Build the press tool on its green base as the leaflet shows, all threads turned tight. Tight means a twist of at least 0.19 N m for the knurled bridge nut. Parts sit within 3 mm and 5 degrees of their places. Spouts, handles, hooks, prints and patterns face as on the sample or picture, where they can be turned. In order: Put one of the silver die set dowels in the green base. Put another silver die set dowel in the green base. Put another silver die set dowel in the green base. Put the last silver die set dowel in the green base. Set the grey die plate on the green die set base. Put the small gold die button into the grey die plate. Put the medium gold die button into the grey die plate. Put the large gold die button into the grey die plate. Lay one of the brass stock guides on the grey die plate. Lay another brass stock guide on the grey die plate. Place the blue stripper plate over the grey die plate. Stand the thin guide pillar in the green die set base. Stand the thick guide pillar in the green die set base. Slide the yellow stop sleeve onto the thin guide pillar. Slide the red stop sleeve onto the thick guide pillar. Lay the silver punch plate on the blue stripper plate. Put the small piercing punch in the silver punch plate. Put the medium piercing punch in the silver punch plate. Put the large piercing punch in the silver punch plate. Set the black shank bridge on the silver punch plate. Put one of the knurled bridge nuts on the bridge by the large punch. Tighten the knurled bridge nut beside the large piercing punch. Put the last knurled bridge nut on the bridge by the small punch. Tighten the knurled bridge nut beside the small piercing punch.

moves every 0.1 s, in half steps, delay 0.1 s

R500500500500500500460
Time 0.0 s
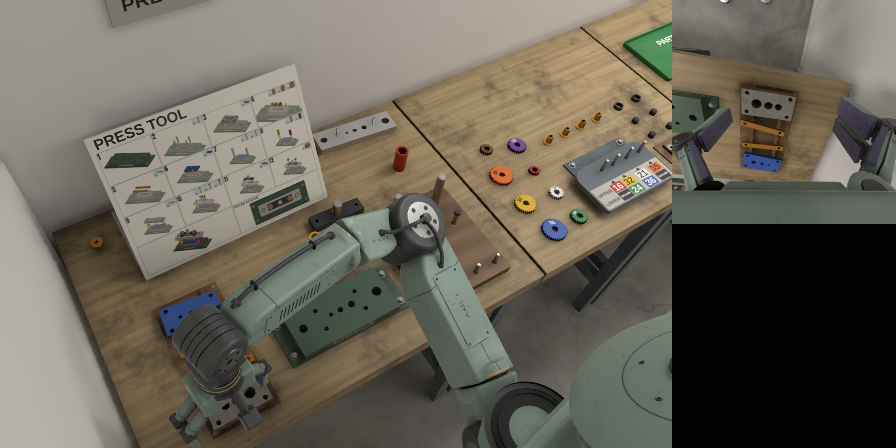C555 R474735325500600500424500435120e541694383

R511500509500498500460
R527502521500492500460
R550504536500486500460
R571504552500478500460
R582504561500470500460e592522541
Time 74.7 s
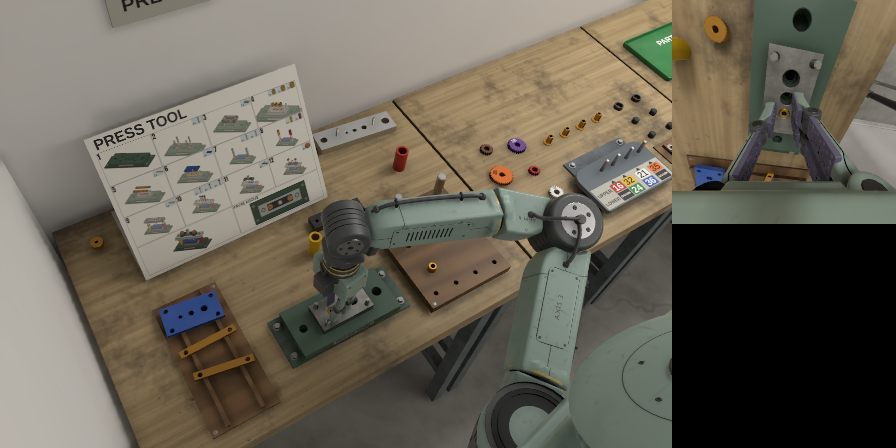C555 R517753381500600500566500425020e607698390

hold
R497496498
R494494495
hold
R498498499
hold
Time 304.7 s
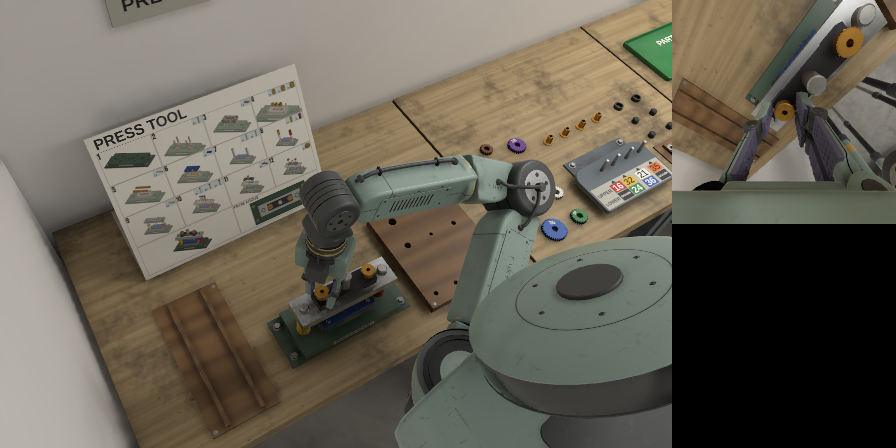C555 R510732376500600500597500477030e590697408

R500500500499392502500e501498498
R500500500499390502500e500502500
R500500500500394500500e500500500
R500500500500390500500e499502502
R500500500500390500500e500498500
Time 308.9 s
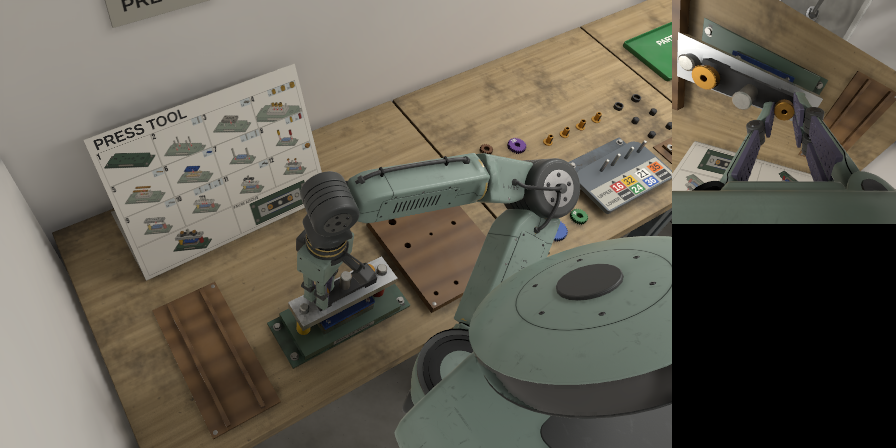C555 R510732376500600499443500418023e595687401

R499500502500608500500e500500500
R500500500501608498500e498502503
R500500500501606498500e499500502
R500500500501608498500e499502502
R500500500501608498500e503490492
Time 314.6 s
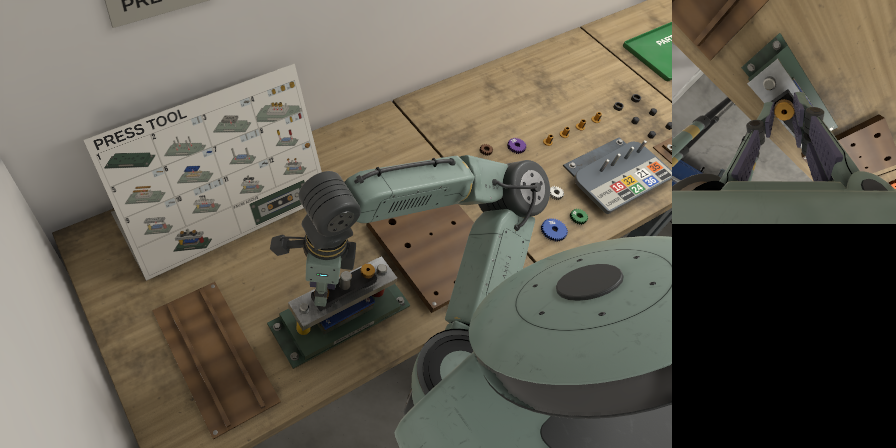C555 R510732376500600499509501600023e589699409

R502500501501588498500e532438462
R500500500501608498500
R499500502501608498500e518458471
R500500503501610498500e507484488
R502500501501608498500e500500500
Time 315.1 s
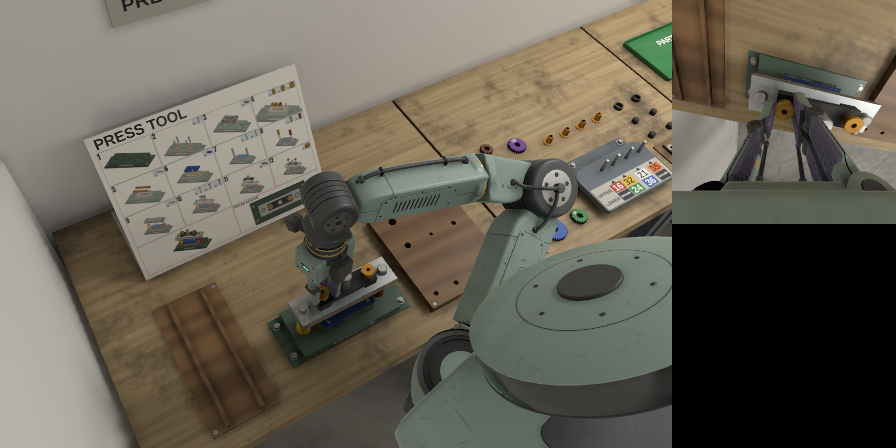C555 R510732376500600499578500562023e595688402

R500500500501606498500e499500502
R500500500501606498500e498502503
R500500500501606498500e500494497
R500500500501608498500e500496500
R500500500501608498500e500496500
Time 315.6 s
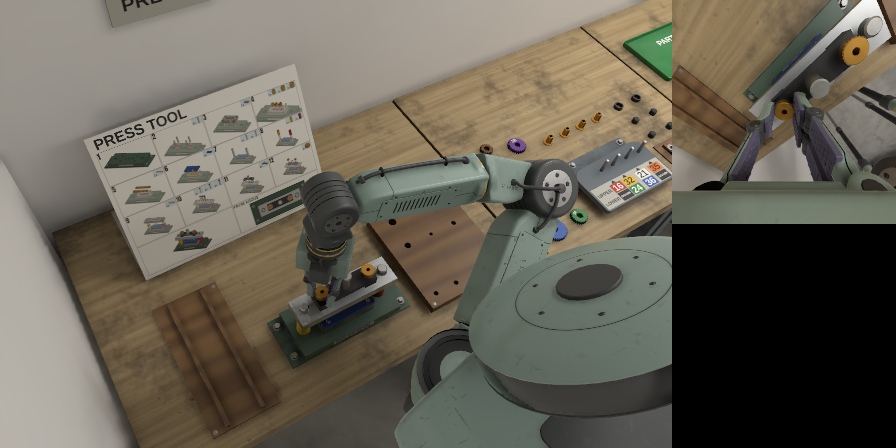C555 R510732376500600500595500469023e595688402

R500500500498606499500e500500500
R500500500498608499500e499502502
R500500500500608500500e497502500
R500500500501610498500e498502503
R500500500500608500500e498496496
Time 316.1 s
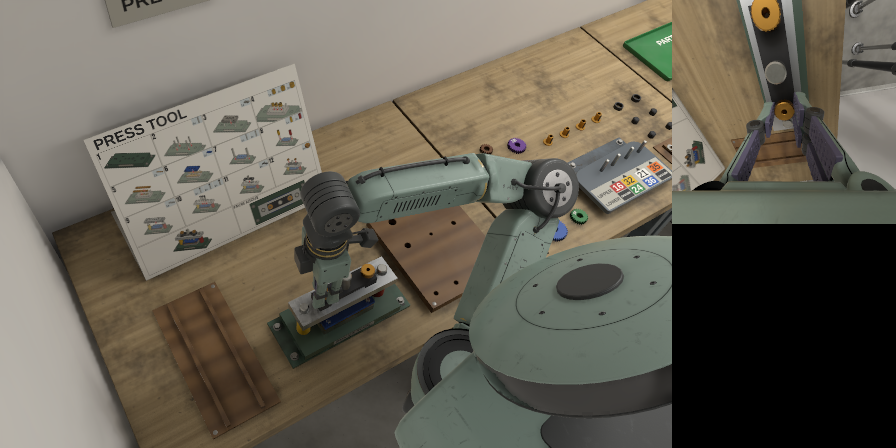C555 R510732376500600500527500404023e595688402

R500500500500608500500e498500499
R500500500500608500500e501498498
R499500502500606500500e501498498
R499500502501606498500e496502502
R499500502501608498500e496502502
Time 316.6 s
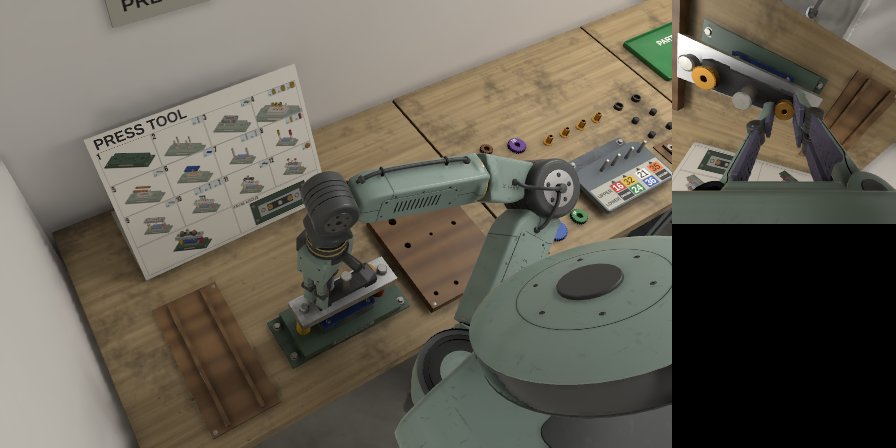C555 R510732376500600499443500418023e595688401

R500500500501606498500e498502503
R500500500501610498500e502494497
R500500500501610498500e501496498
R499500502501608498500e501496498
R499500502501606498500e501496498
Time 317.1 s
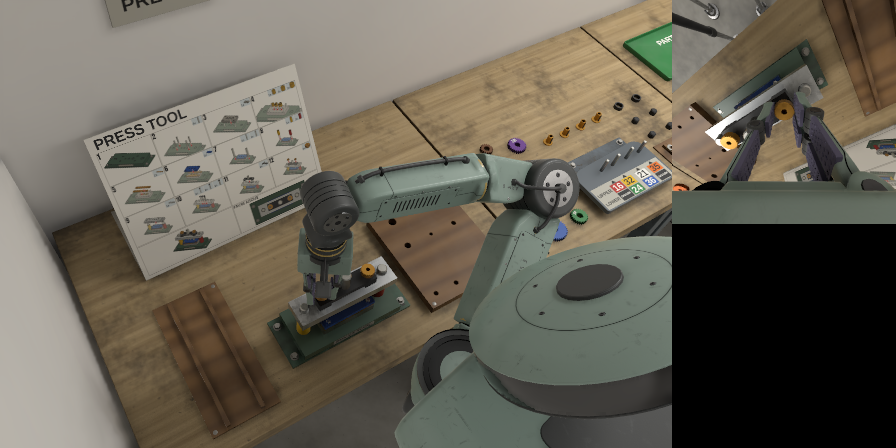C555 R510732376500600499401501514023e595688401

R500498500501606498500e509476482
R500500500503602500500e508480483
R500500500503566500500
R499498502500524500500e499502502
hold
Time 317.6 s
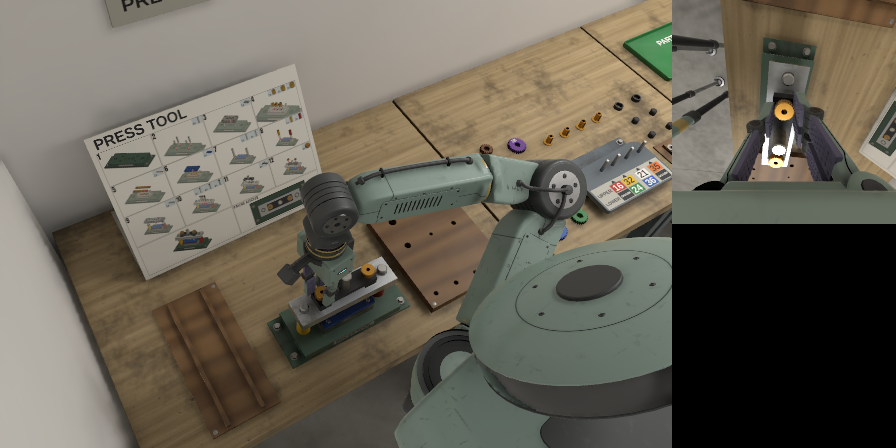C555 R510732376500600500437500578023e596685399

hold
R500498500500500500510
R500498500500500500507
hold
hold
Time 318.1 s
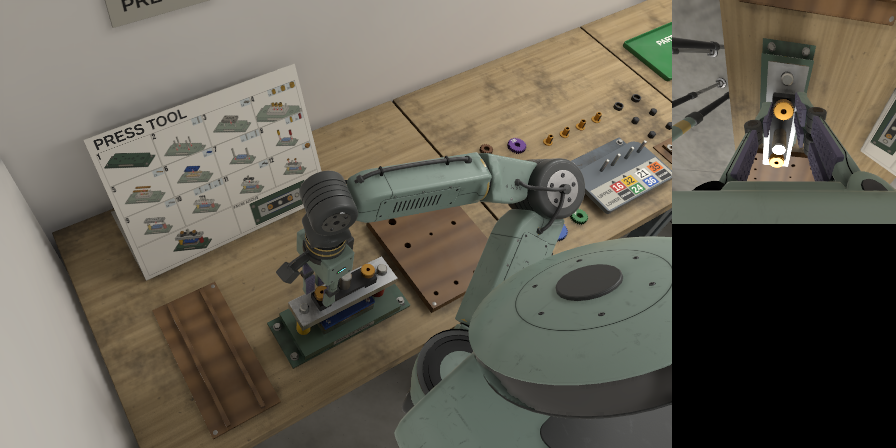C555 R510732376501600499439501579030e596685399

R500502500500492500500
R500502500500456500500
R500500500500416500500
R500500500499394502500
R500500500499392502500e480544530
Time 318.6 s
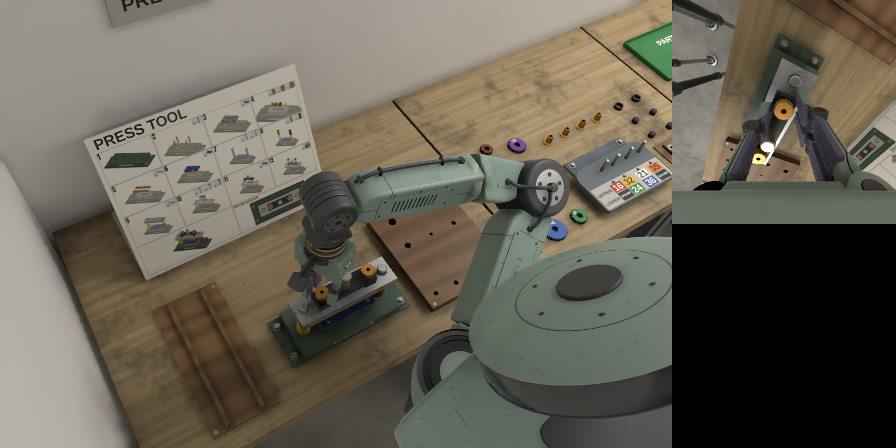C555 R510732376501600499417501556031e593691404

R500500500500392500500e491514511
R500500500500392500500e498496499
R500502500500390500500e499504502
R500500500500392500500e502500501
R500500500500392500500e499500502
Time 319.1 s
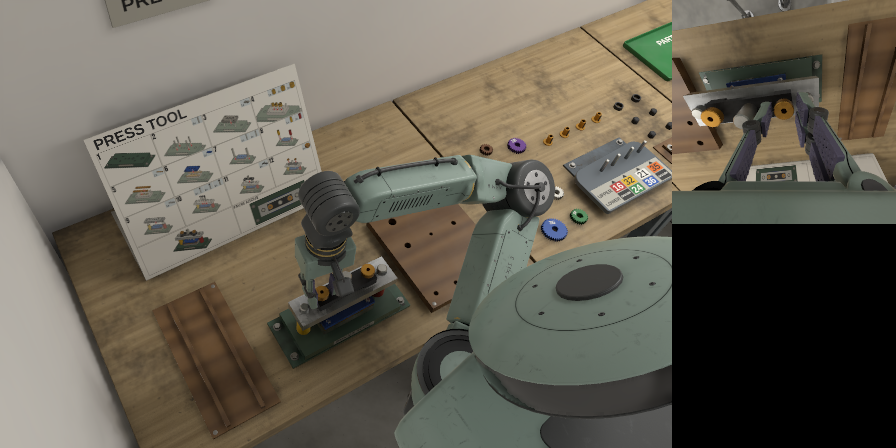C555 R510732376501600499413500451031e590697408

R500500500499394502500e501500498
R500500500499392502500e505496496
R500498500500392500500e500498500
R500500500500390500500e501496498
R500500500499392502500e500502500
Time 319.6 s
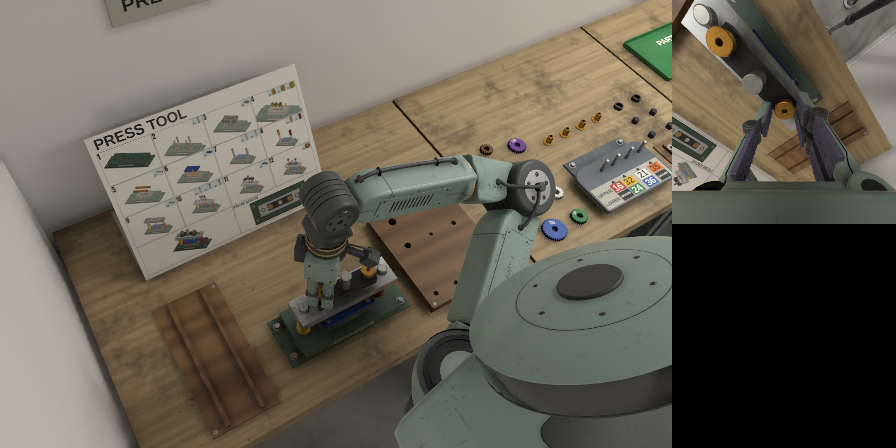C555 R510732376501600499483500401031e590697408

R500500500499390502500e500500500
R500500500500390500500e500502503
R500500500500390500500e500498500
R500500500500390500500e501496498
R500500500499390502500e501498498
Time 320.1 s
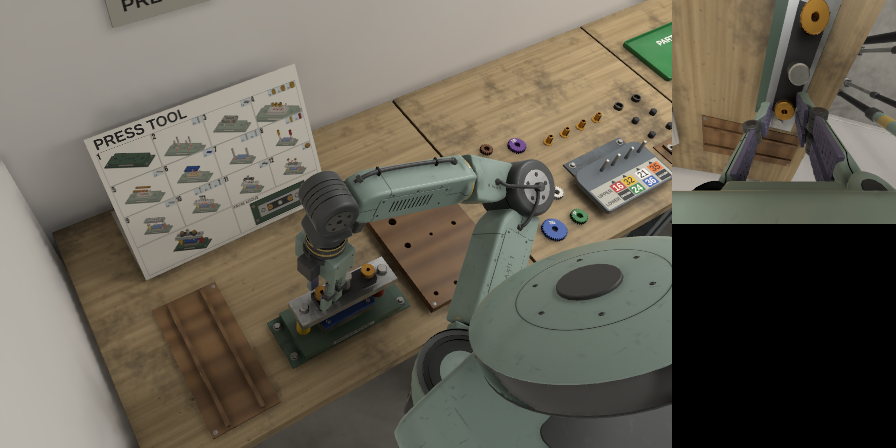C555 R510732376501600499580499440031e590697408

R500500500499392502500e504498498
R500500500499392502500e500502500
R500500500500392500500e500500500
R500500500500390500500e499502502
R500500500499392502500e500500500
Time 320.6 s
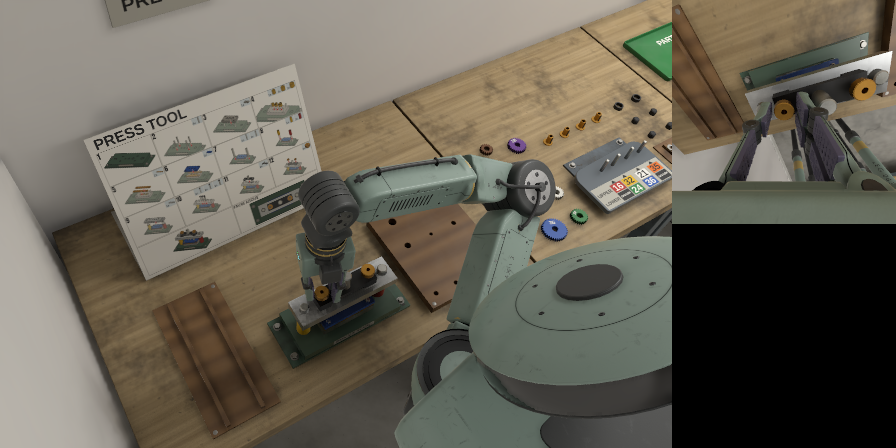C555 R510732376501600499597500525031e590697408

R500500500499390502500e500504503
R500500500499390502500e501498498
R500500500500390500500e492510507
R500500500500398500500e486524515
R500500500499436502500e490518510
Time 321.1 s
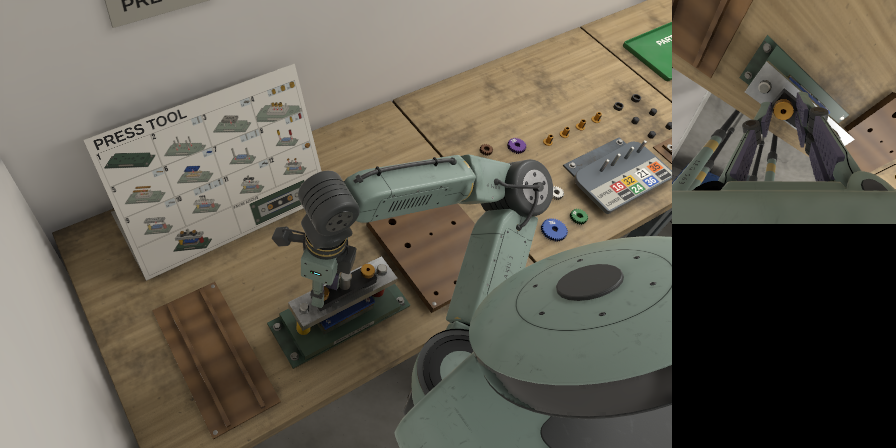C555 R510732376501600499523500597031e590698408

R500500500500476500500
hold
hold
R500500500500500500489
R500500500
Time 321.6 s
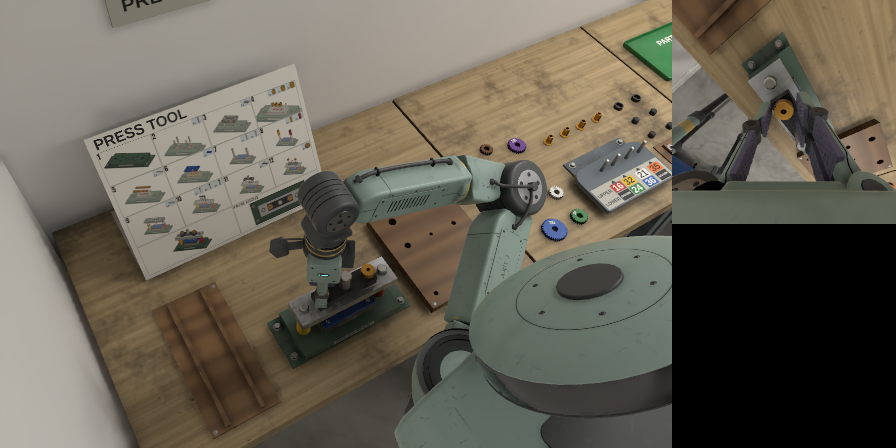C555 R510732376501600499503500600031e588700410

hold
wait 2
R500500500500500500495
hold
hold
R499500502500544500500e519472482
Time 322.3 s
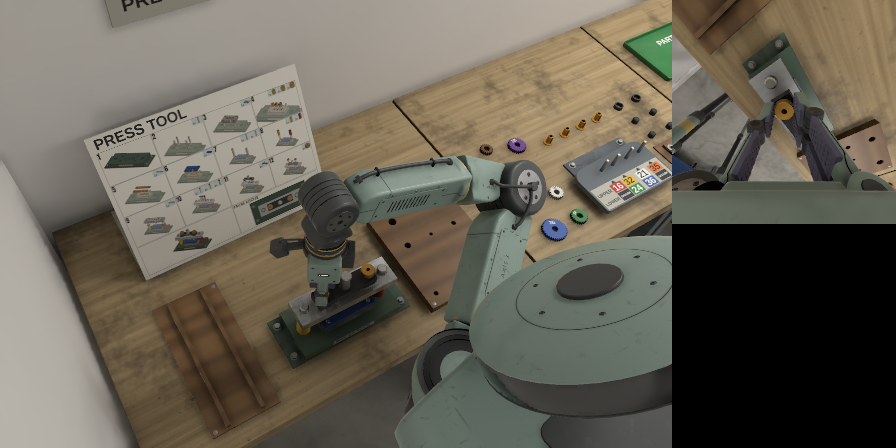C555 R510732376501600499503501600023e588700410

R499500502500590500500e537442463
R502500501502608501500
R502500501503608500500e525454468
R500500500501610498500e511474483
R500500500501608498500e500494497
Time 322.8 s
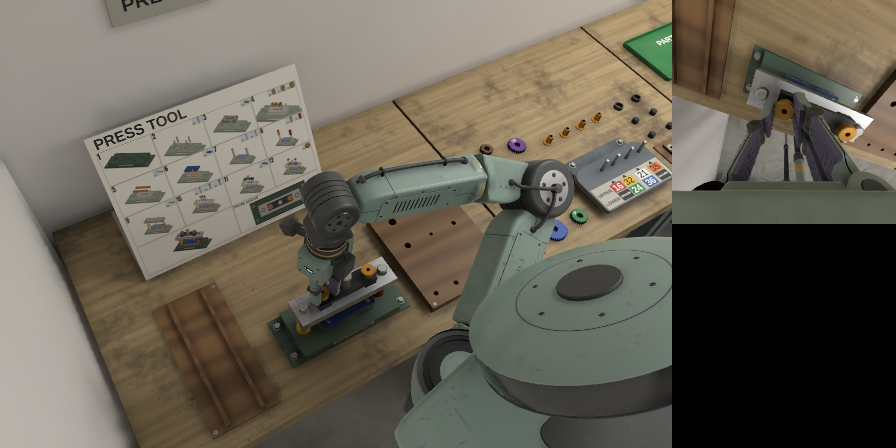C555 R510732376500600499567500574023e595689402

R500500500501610498500e500494497
R500500500501610498500e498496499
R500500500500608497500e498496499
R500500500500608497500e497498500
R500500500500608500500e499502502
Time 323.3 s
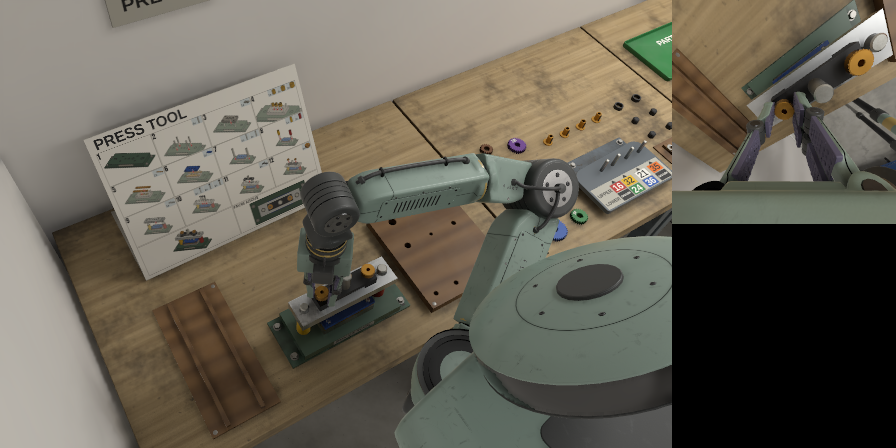C555 R510732376500600500599500483023e595688401

R500500500501610498500e499500502
R500500500501608498500e499500502
R500500500500610500500e504496495
R500500500500610500500e502498497
R500500500500608500500e501498498
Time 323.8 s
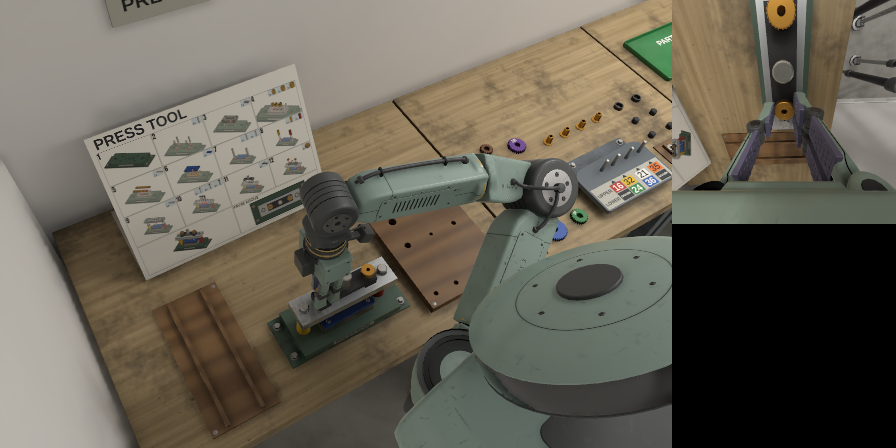C555 R510732376501600500539499408023e595688401

R500500500500610500500e500500500
R500500500501610498500e498502503
R500500500501608498500e495508506
R500500500501608498500e499502502
R500500500500608500500e497502500
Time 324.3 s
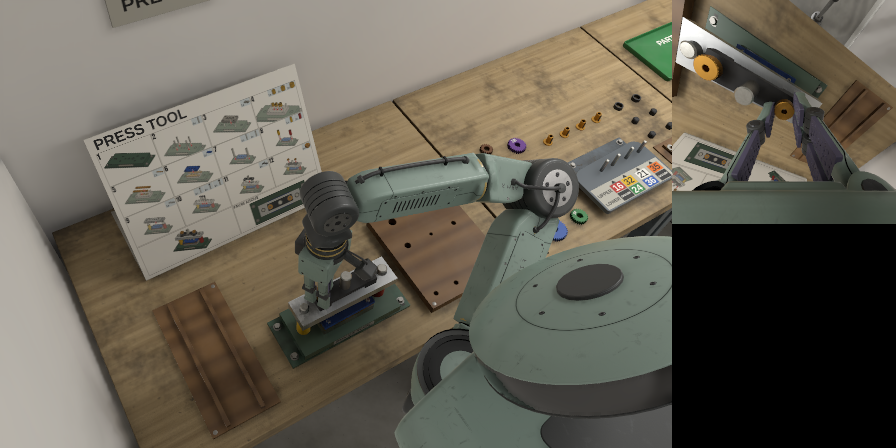C555 R510732376501600499445500417023e595688402

R499500502501610498500e502494497
R499500502501610498500e498496499
R500500500501608498500e500496497
R500500500501608498500e501496498
R500500500501610498500e501492496
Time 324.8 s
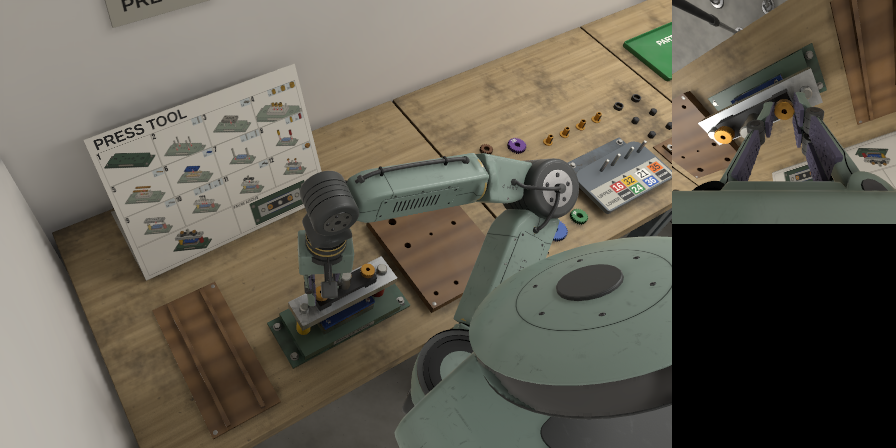C555 R510732376501600499400501501023e595688401

R500500500501610498500e507480485
R500500500501600498500e510472477
R499498502501566498500
hold
R499498502500504500500
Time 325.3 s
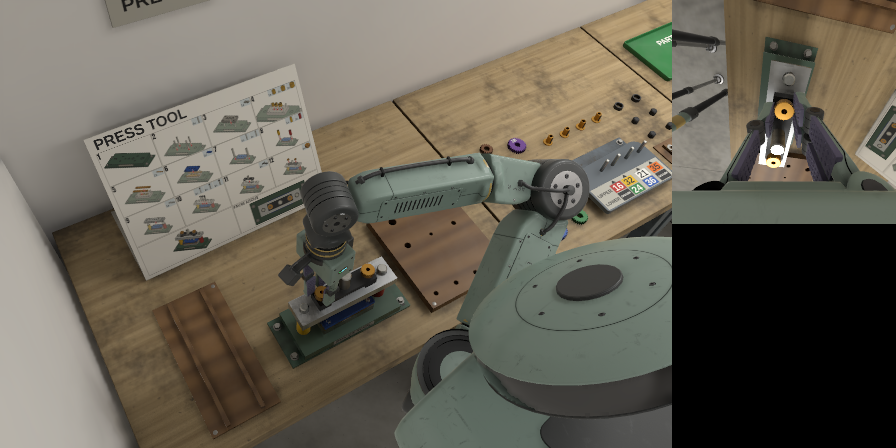C555 R510732376501600499436501577023e597683398

hold
R500498500502500501510
R500498500502500501507
hold
hold
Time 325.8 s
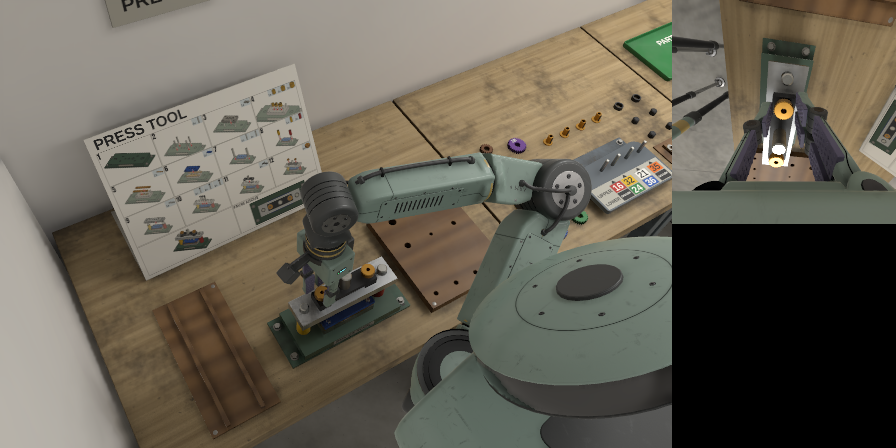C555 R510732376500600500438500578029e597682397

R500502500500492500500
R500502500500454500500
R500500500500414500500
R500500500497396500500
R500500500498392499500e474556540
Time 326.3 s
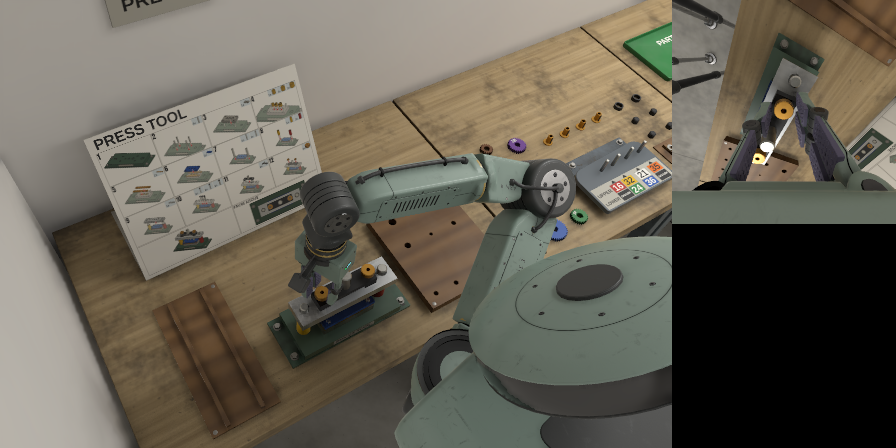C555 R510732376500600500411500546030e595689402

R500500500500390500500e483532522
R500500500500388500500e492508507
R500500500500390500500e499502502
R500500500500390500500e500498500
R500500500499390502500e502496497
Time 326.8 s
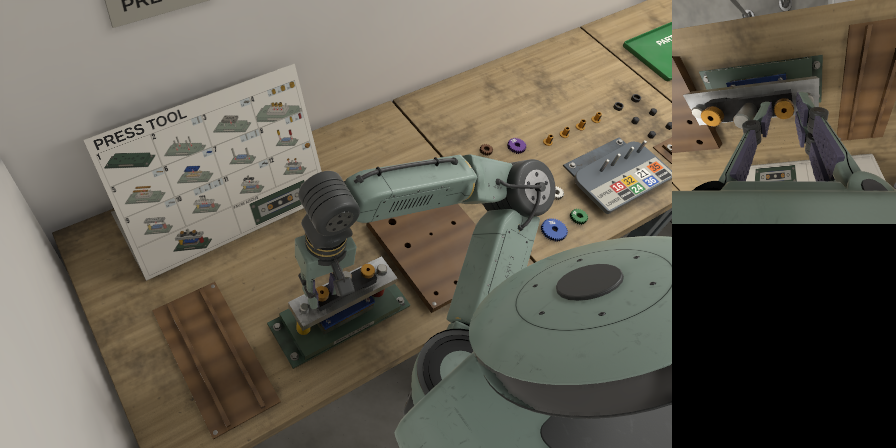C555 R510732376501600500413500451030e590697408

R500500500499390502500e501498498
R500500500500390500500e501496498
R500500500500390500500e496502502
R500500500500390500500e500500500
R500500500499390502500e500502500
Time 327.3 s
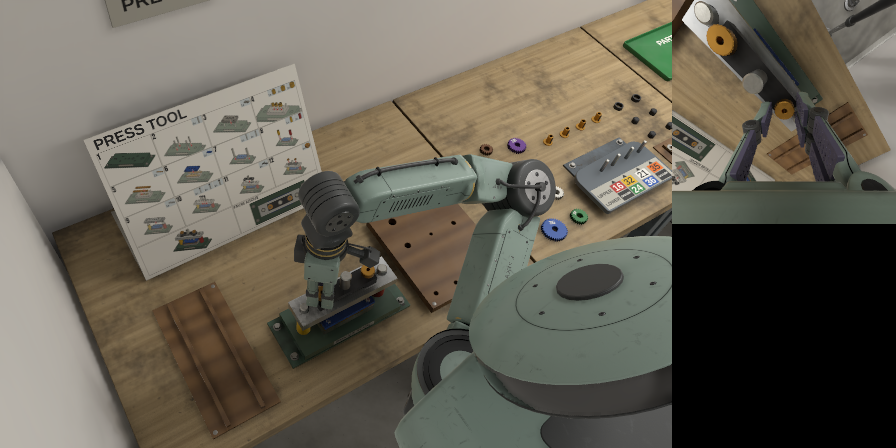C555 R510732376501600499495499400030e591697408

R500500500499390502500e500502500
R500500500500390500500e501496498
R500500500500388500500e500498500
R500500500500392500500e501496498
R500500500499390502500e499504502
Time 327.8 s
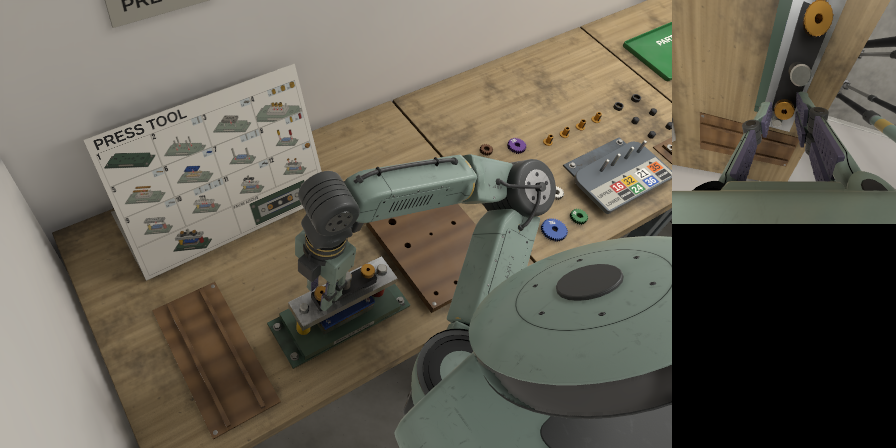C555 R510732376501600499582499443030e591697408

R500500500499392502500e500502500
R500500500499392502500e500502500
R500500500500390500500e500498500
R500500500500390500500e501496498
R500500500500390500500e500498500
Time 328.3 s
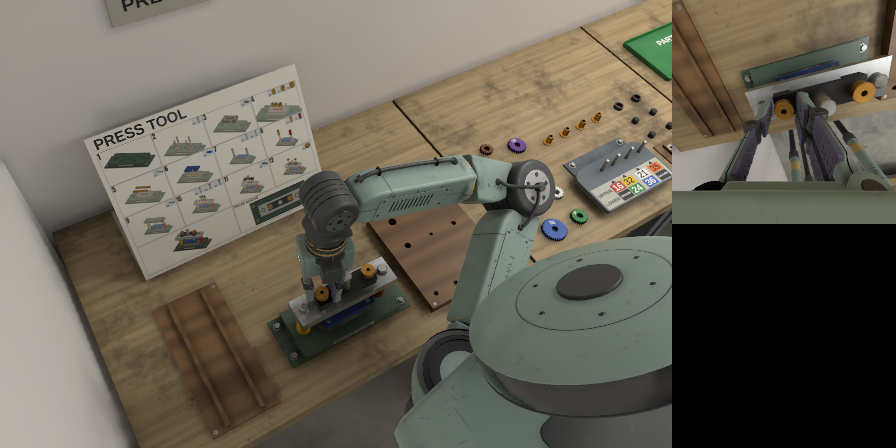C555 R510732376501600499592500538030e590697408

R500500500499392502500e504498498
R500500500499390502500e499504502
R500500500499390502500e496510505
R500500500500396500500e482528517
R500500500500434500500
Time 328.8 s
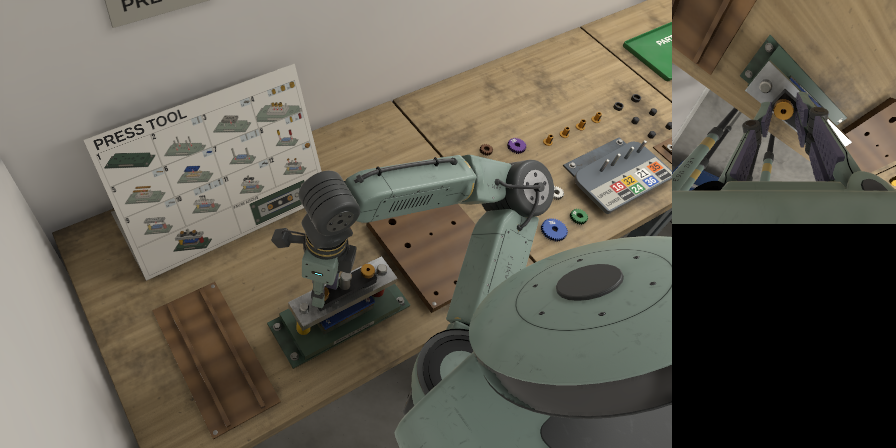C555 R510732376500600499518501598030e590698408

hold
hold
hold
R500500500500500500470
hold
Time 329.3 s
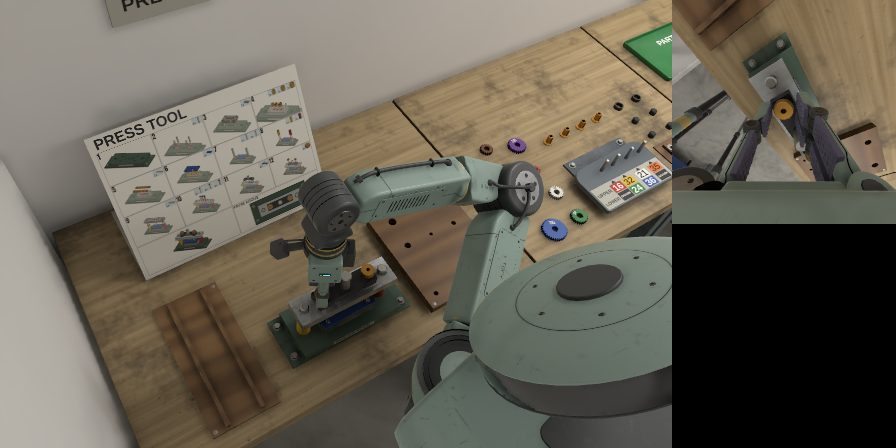C555 R510732376501600499499501600030e588702410

hold
hold
hold
hold
hold
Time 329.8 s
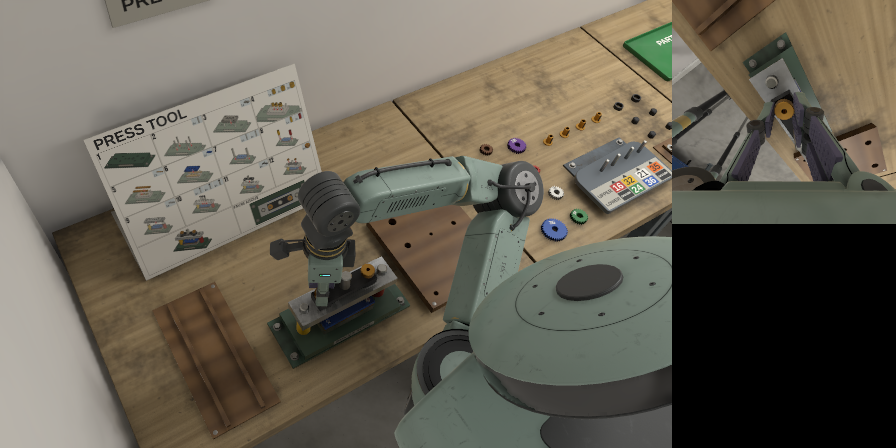C555 R510732376501600499498501600023e588702410

hold
hold
hold
R500500500500544500500e519468482
R500500500500588500500
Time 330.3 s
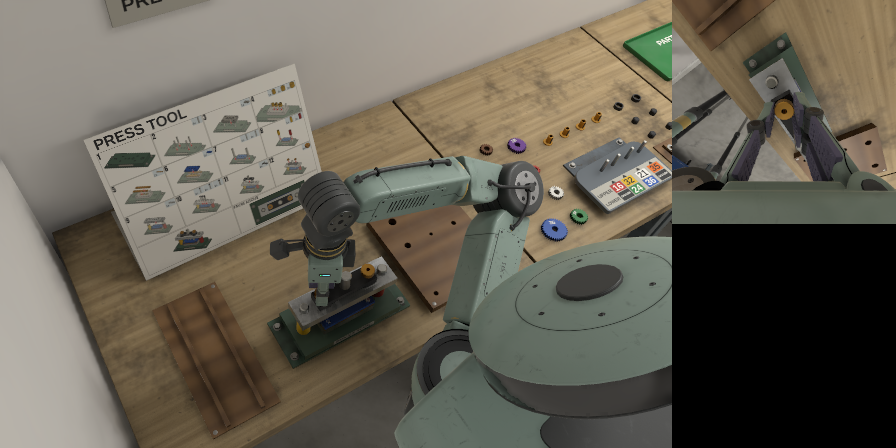C555 R510732376501600499501501600023e588702410

R500500500501610498500e541426453
R502500501501610498500e528442461
R502500501501608498500e514466475
R500500500501608498500e503488492
R500500500501608498500e500494497
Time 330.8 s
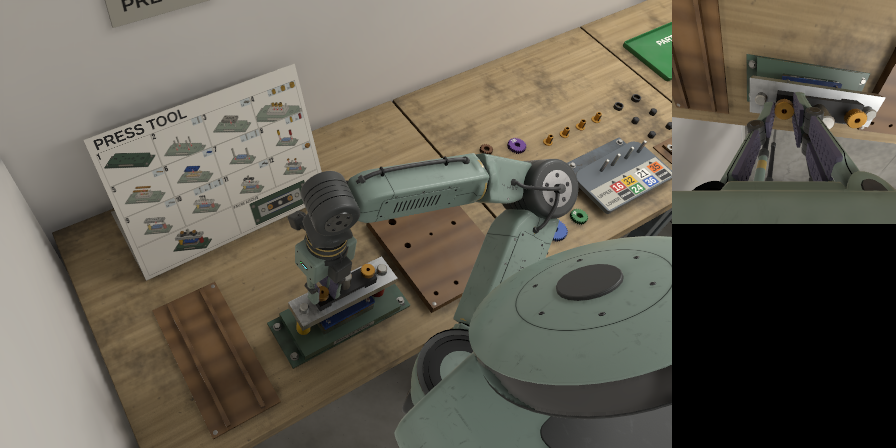C555 R510732376500600499584501554023e595689402

R500500500501608498500e498496499
R500500500500610497500e496500502
R500500500500610497500e494498501
R500500500500606497500e495500504
R500500500500606497500e497494498
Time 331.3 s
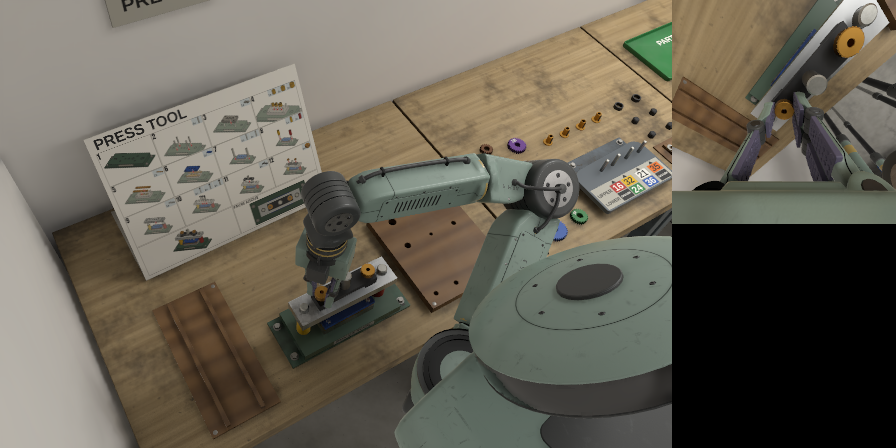C555 R510732376500600499595500468023e595688401

R500500500500608497500e498496499
R500500500500610497500e501496498
R500500500501608498500e497498500
R500500500500610500500e499502502
R500500500500610500500e500500500
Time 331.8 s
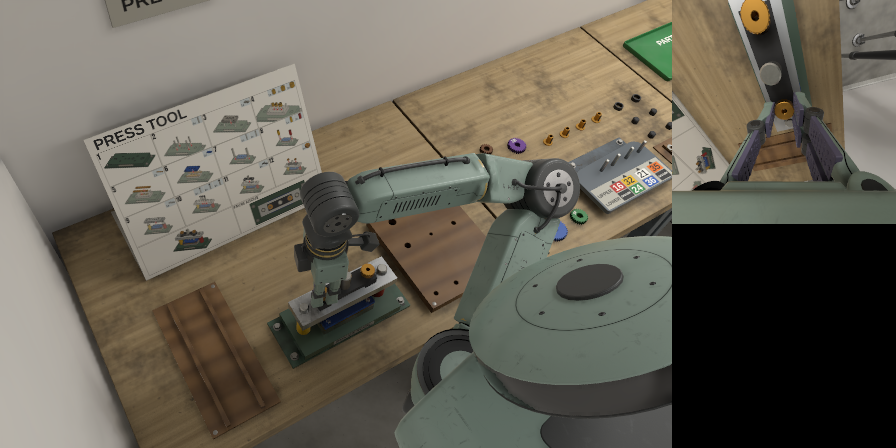C555 R510732376500600500517500401023e595687401

R500500500498610499500e498504503
R500498500498608499500e501498498
R500498500500608500500e501498498
R500498500500610500500e501498498
R500498500500608500500e500500500
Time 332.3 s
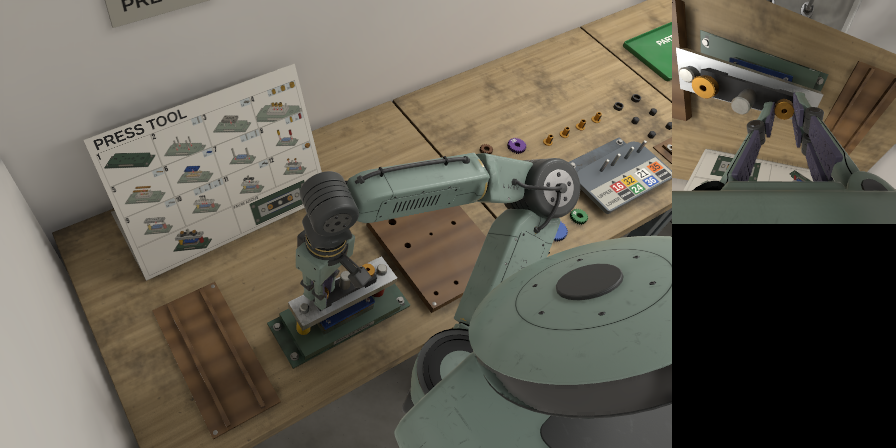C555 R510732376500600500426500432023e595687401

R500498500500610500500e498504503
R500498500500610500500e496508505
R500498500500608500500e500502500
R499498502500600500500e505488491
R500498500500564500500
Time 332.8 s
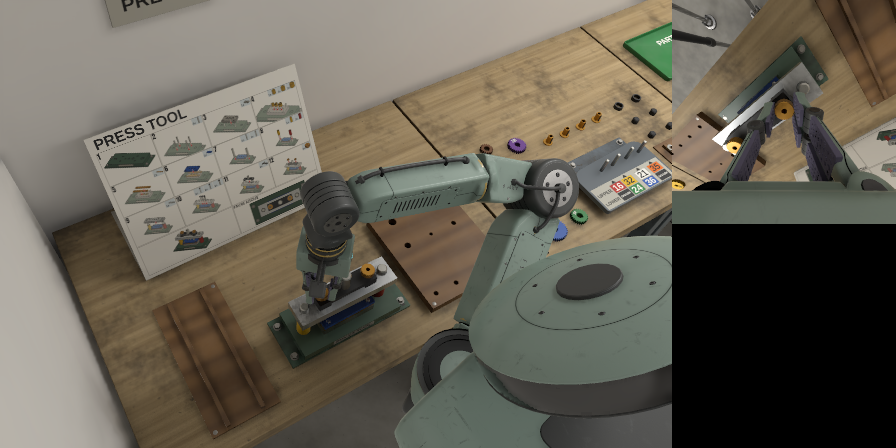C555 R510732376500600499401500516023e595688401

hold
hold
hold
R499498502500518500500e491514511
R499498502501534498500e491512511
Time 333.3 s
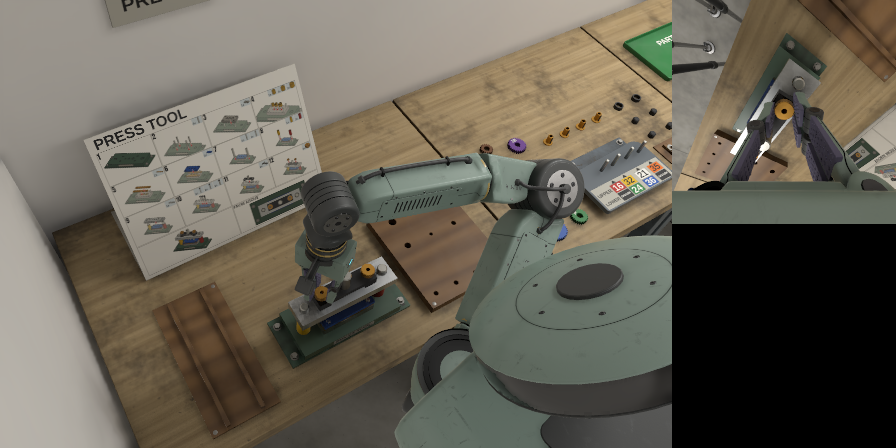C555 R510732376500600499410500543023e596686400

R499498502500540500500
R500498500500540500500
R500500500500486500500
hold
hold
